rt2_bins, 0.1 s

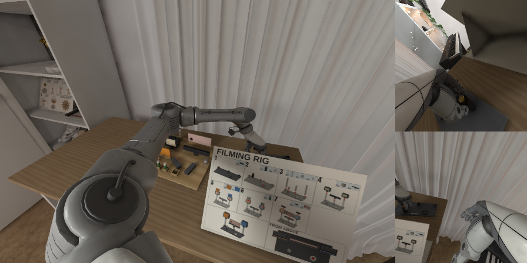R 650 -147 321, -10 28 -96, 98 21 -4, 104, tips 9 -10 133, 25 112 135, 7 113 135, -11 113 131. L 703 280 60, 1 -1 -100, -21 98 -1, 14, tips 16 -36 134, 26 -71 136, 6 -61 134, -11 -47 60. Base. Head 46 33. Camera 125 70 587, 57 61 -55, 72 -69 0

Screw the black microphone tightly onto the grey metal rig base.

0 128 128 128 128 128 128 0 128 128 128 128 128 128 128 128 128 128 128 128 128 128 129 128 128 128 217 128 128 128 128 128 128 128 128 128 128 128 128 128 128 128 128 128
